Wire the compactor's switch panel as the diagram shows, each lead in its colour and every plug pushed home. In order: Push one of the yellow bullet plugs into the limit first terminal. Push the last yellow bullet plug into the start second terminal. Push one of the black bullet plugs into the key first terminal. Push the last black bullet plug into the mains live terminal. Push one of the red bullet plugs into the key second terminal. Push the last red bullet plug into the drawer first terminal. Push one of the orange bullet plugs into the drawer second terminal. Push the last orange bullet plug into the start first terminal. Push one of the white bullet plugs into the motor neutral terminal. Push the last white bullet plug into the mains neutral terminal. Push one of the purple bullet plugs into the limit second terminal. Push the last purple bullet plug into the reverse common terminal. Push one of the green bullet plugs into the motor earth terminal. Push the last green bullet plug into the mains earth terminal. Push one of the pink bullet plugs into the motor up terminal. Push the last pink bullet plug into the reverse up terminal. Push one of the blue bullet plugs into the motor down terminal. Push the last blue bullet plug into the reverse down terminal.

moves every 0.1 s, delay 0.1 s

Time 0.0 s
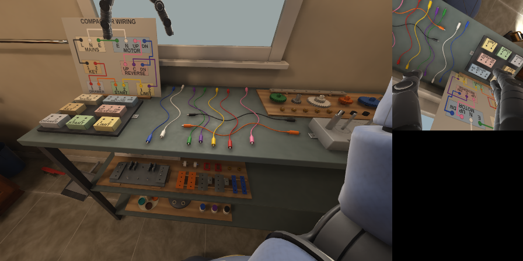C541 R457513382500600500405500469152t500408677i515590678m485590678e552430317 E482541

R499499498
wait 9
R500497499
R500494499e499497502
R499490499e499492502
R499486498e499487503
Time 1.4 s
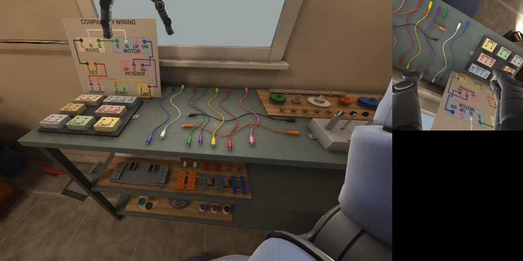C541 R457513382500600500405500469152t500408677i515590678m485590678e552431317 E482541

R499482498e499483503
R499478498e499481502
R499474499e497479500
R499472499e496478498
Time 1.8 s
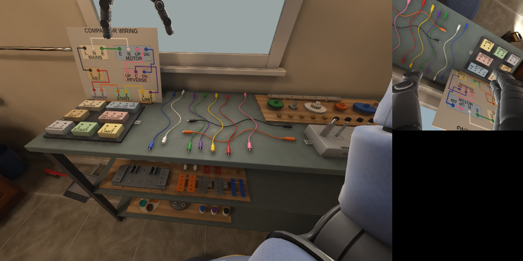C541 R457512382500600500405500469152t500408677i515590678m485590678e552431317 E482541

R499475498e498479500
R499479498e499481503
R500480499e499481503
R500478499e499480502
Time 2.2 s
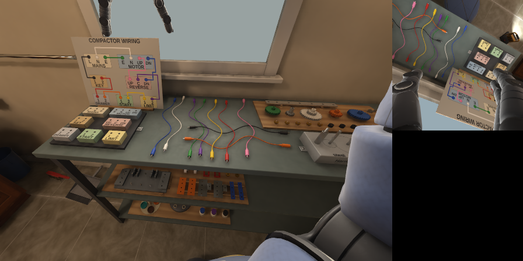C541 R457511382500600500405500469152t500408677i515590678m485590678e551431316 E482541

R499477498e499480502
R499478498e499481503
R499480499e499481503
R499479499e499480502
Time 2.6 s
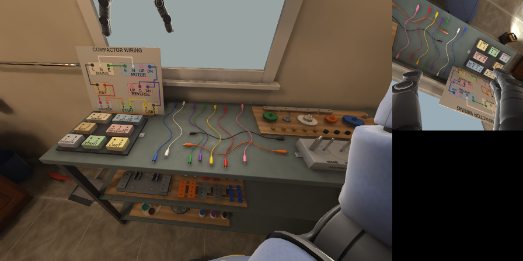C541 R457511382500600500405500469152t500408677i515590678m485590678e551431316 E482541

R499478498e499480502
R499477498e499480502
R499478498e499480503
R499478498e499480503
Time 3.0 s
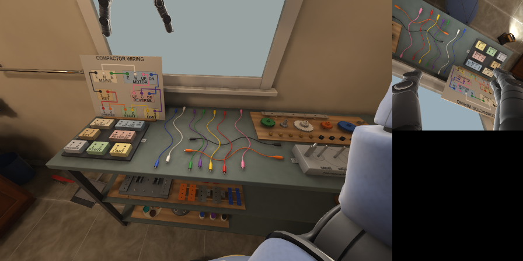C541 R457511382500600500405500469152t500408677i515590678m485590678e551431316 E482541

R499478498e499480502
R499477499e499480501
R499478498e499480503
R500478498e499480502
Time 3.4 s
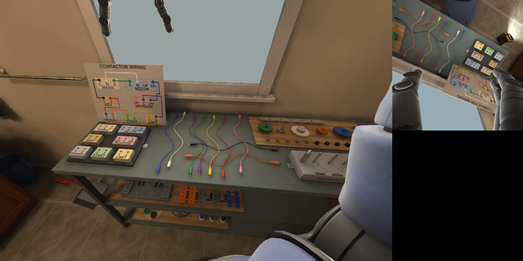C541 R457511382500600500405500469152t500408677i515590678m485590678e551431316 E482541

R500478498e499481502
R499478499e499481502
R499479498e499481503
R499480498e499481503
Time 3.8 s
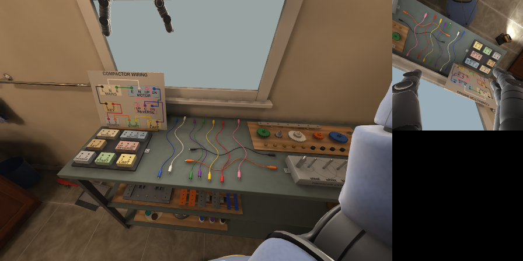C541 R457511382500600500405500469152t500408677i515590678m485590678e551430316 E482541

R499479498e499481503
R499479498e499481502
R499479498e499481503
R499482498e500482505
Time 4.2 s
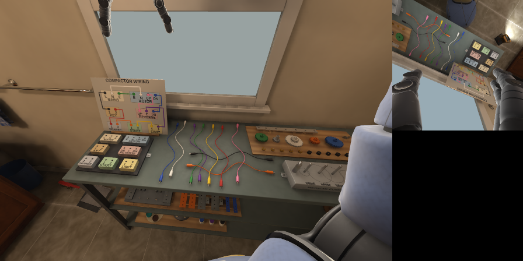C541 R457511382500600500405500469152t500408677i515590678m485590678e552430316 E482541

R499486499e501485506
R499492499e501491504
Re499497502
R499497498
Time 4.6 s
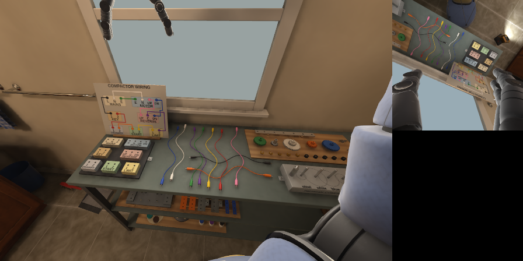C541 R457514382500600500405500469152t500408677i515590678m485590678e552430317 E482541

hold
hold
hold
hold
R500496498
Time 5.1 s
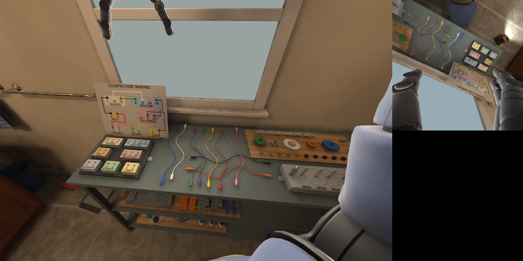C541 R457513382500600500405500469152t500408677i515590678m485590678e552430317 E482541

R499493498e499496503
R499488498e499490504
R499484498e499486503
R499481498e499483502
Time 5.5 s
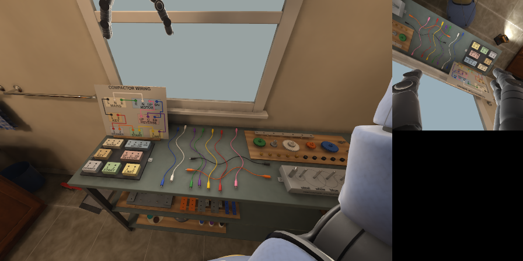C541 R457513382500600500405500469152t500408677i515590678m485590678e552431316 E482541

R499477498e498480501
R499473498e497478500
R499472498e496478500
R499474498e497479500
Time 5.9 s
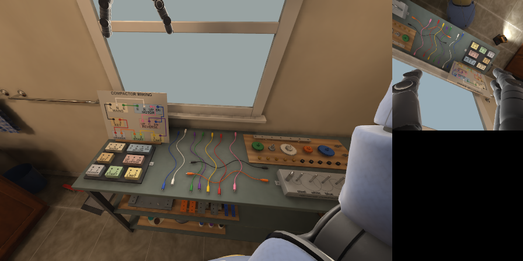C541 R457512382500600500405500469152t500408677i515590678m485590678e552431316 E482541

R499479498e499481502
R499480498e499481503
R499478499e498480503
R499477498e498479502
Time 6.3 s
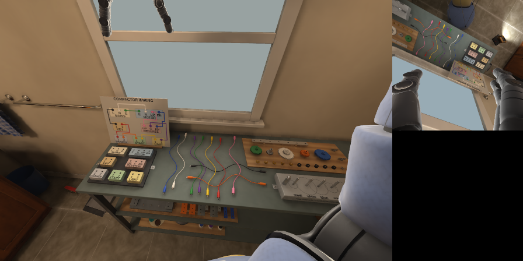C541 R457511382500600500405500469152t500408677i515590678m485590678e551431315 E482541

R499478498e499480503
R499478498e499481503
R499478498e499481503
R499477498e498480502
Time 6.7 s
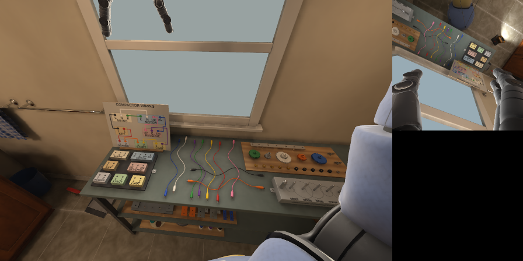C541 R457511382500600500405500469152t500408677i515590678m485590678e551430316 E482541

R499478498e499480502
R499478498e499480502
R499479498e499480502
R499478498e499480502
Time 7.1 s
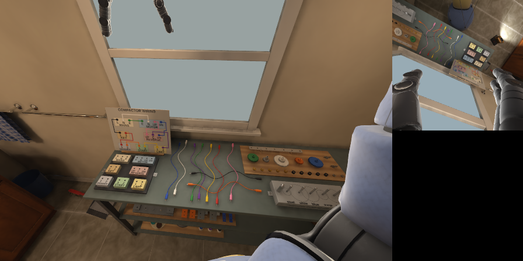C541 R457511382500600500405500469152t500408677i515590678m485590678e551431315 E482541

R499478498e498480502
R499477498e498480502
R499477498e499480503
R499477497e499480503
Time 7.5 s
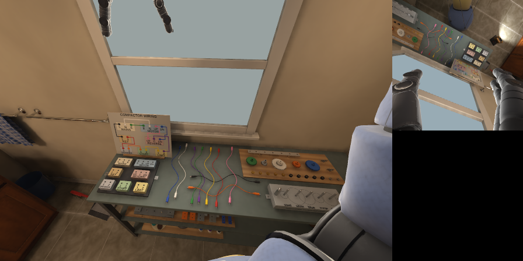C541 R457511382500600500405500469152t500408677i515590678m485590678e551431315 E482541

R499478497e498480502
R499478498e498481502
R499479498e499481503
R499479498e499481503
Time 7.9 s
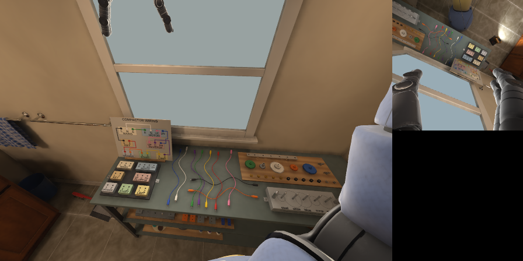C541 R457511382500600500405500469152t500408677i515590678m485590678e551431315 E482541

R499479498e499481503
R499481498e500481504
R499485498e501483506
R499489498e500489505
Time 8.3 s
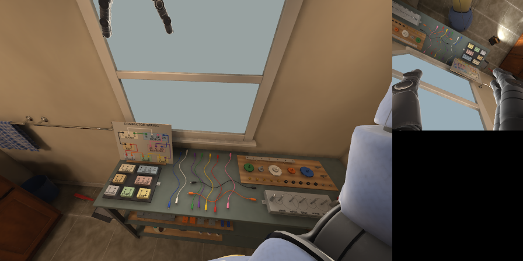C541 R457512382500600500405500469152t500408677i515590678m485590678e552430316 E482541

R499493498e499495503
Re498500502
hold
hold
hold
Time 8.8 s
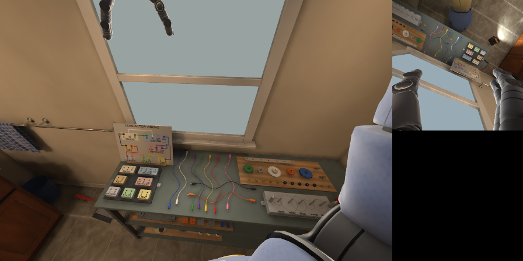C541 R457513382500600500405500469152t500408677i515590678m485590678e552430316 E482541

B500502499
B501508496
B502516492
B504525487
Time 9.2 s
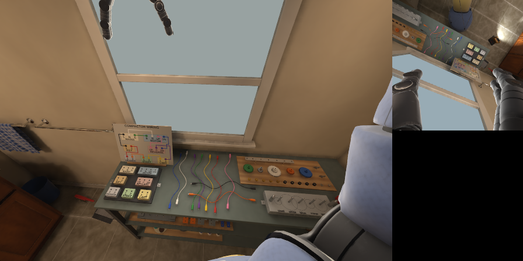C541 R457513382500600500405500469152t500408677i515590678m485590678e551430316 E482541

B505534483
B506542479
B507548476
B508554472
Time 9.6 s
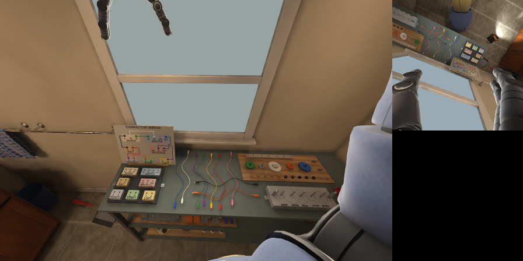C541 R456513382500600500405500469152t500408677i515590678m485590678e552430317 E482541

B509560469
B510564468
B511567467
B511569466
